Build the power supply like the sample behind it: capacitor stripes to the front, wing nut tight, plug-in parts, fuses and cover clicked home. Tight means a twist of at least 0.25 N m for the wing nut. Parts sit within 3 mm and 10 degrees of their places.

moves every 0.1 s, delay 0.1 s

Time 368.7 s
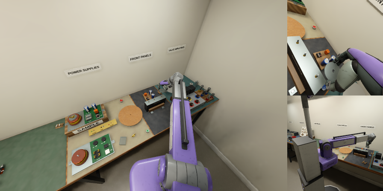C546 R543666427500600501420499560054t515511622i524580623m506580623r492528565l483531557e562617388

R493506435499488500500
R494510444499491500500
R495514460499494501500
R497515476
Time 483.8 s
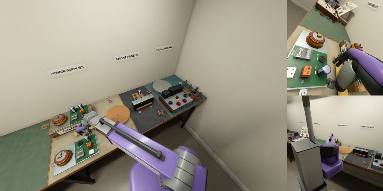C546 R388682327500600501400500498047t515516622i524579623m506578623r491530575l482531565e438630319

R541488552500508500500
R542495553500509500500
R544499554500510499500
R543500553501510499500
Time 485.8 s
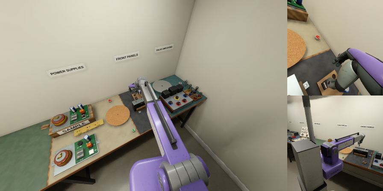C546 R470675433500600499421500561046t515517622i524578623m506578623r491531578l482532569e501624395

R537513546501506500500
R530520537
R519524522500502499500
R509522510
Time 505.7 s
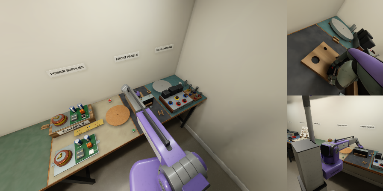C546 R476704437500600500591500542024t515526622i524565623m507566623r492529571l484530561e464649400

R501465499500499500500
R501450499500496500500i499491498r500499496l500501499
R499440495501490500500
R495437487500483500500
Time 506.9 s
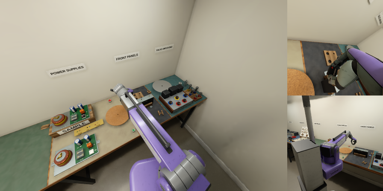C546 R457668404501600500529499596024t515526622i524565623m507565623r492528565l483531556e467618356

R461500446499464501500
R456500452499464501500
R452500456499464501500
R451500456499464501500
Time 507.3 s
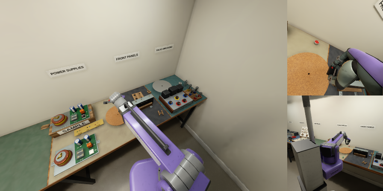C546 R441667382501600501480499598024t515526622i524565623m507565623r492528565l483531556e467618337

R451500452499464501500
R454500449499464501500
R458500446499464501500
R461500442499464501500
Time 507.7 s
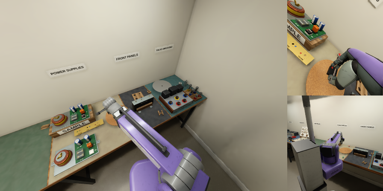C546 R422668364501600501435500576024t515526622i524565623m507565623r492528565l483531556e462618327

R465500441499465501500
R467500439498465501500
R469500438498465500500
R472500436498465500500
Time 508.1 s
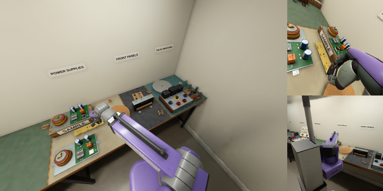C546 R407668340500600501407500537024t515526622i524565623m507565623r492528565l483531556e455618318

R476502435499466500500
R481507434498466501500
R489520441498468501500
R498537453498472500500t503516496r500501498
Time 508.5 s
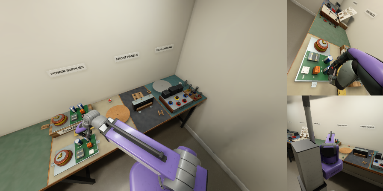C546 R397669314500600502401500489024t515526622i524565623m507565623r492528565l483531556e447619308

R504550470499478500500
R506556485499484500500
R505550495498491500500
R503537499
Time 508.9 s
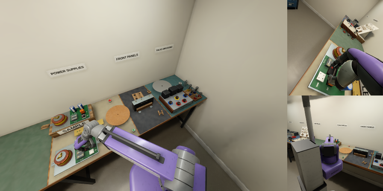C546 R398687300500600501409500458024t516526622i524565623m507565623r492529564l483531556e445633304

R501522500
R501509501
R501502500
hold
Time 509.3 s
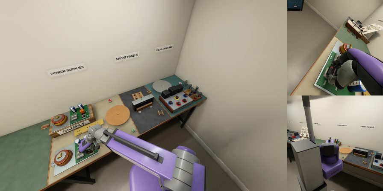C546 R398698300500600500411500455024t516526622i524565623m507565623r492529564l483531556e444643305

hold
R501503500500497500500
R501506500500495500500
R501505500500496500500
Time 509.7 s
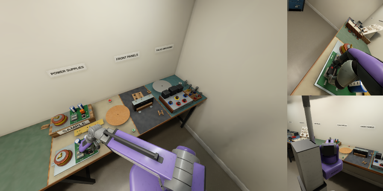C546 R398699300500600500412500453024t516526622i524565623m507565623r492529564l483531556e444643305

hold
R501500500
hold
hold
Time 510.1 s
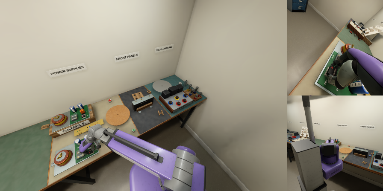C546 R398700300500600500413500451024t516526622i524565623m507565623r492529564l483531556e443644306

R501501500t502526490i498485496m499488495l501500502
R501504500t504538481i497478493m499481491
R501506500t505540480i496477493
R501505500t505540479i496477492m498479490l500500501
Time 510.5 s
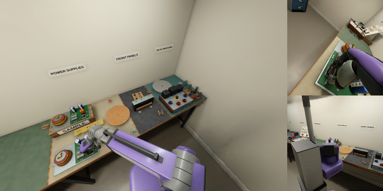C546 R398701300500600500413500451023t516526622i525564623m507565623r492529564l483531557e443645306

R501506499
R500509500i497476492
R500511500m501480491l501500500
R501512501
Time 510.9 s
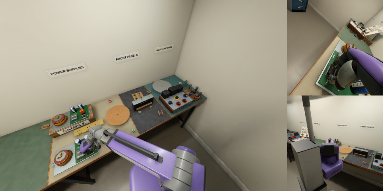C546 R398702300500600500413500451023t515526621i524563623m503563622r492529564l483531557e442646306

R501514501
R501516501
R500500501
hold
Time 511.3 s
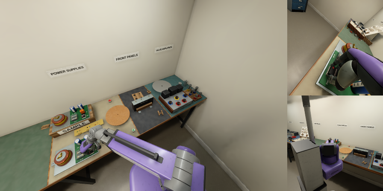C546 R397702300499600500413499451022t515526621i524563623m502563622r492529564l483531557e442647307

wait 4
R501499500
hold
hold
hold
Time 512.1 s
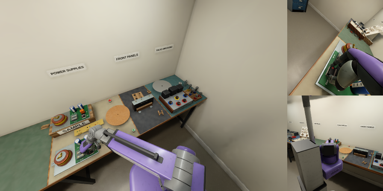C546 R398701299500600500413500451023t515525621i524563623m502563622r492529564l483531557e443646306

R501500501t503532487i497483495m503485493
R501501501t501512497i499494499m501495498r500500499
Rt500499500i500501500m499500500r500500499
Rm499500500r499500500
Rt500499500i500501500m499501500r499500500
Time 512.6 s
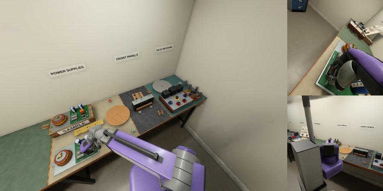C546 R398702300500600500413500451026t515524622i524564623m503564623r493529564l483531556e443646306

Rr499500500
Rt500498500i500503500m499503500r500500499
R501498501t500495500i500510500m500507500r500500503l500499504
R501491500t500495500i500511499m502510500r500501507l500500505
R501481500t500498500i500507499m503507500r499501505l499501510
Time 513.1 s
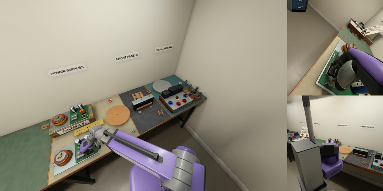C546 R398701300500600500413500451035t515520622i524571624m502569623r492528566l483531558e443646306

R500469497t500501500m503503500r499502509l500501508
R498459494i500499500l500500503
R492455483m501500500r500502505l500501502
R486455471m501500500l500501505
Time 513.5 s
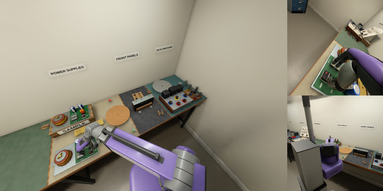C546 R397688298500600500413500451040t515520622i524575623m505574623r491530576l482531566e443637305

R480464459r500501502
R477474454
R478481456
R482486463
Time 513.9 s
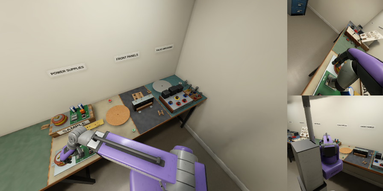C546 R389675282500600500413501451039t515520622i524574623m506574623r491532579l482532570e437625293

R487490473
R492493482
R497496491
hold
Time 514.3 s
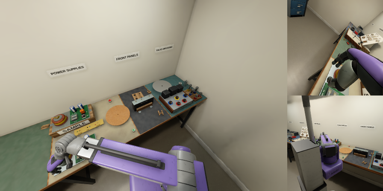C546 R384671272500600500413500451039t515520622i524574623m506574623r491532579l482532570e432621284

hold
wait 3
R500500502
hold
hold
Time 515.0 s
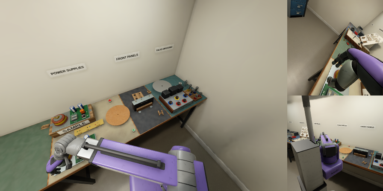C546 R384671271500600500413500451039t515520622i524574623m506574623r491532579l482532570e431621283

hold
hold
hold
hold
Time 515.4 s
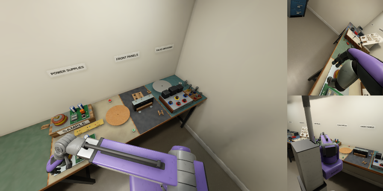C546 R384671272500600500413500451039t515520622i524574623m506574623r491532579l482532570e431621284

hold
hold
hold
hold
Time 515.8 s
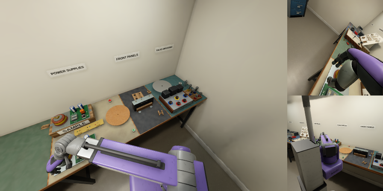C546 R384671272500600500413500451039t515520622i524574623m506574623r491532579l482532570e431621284

done
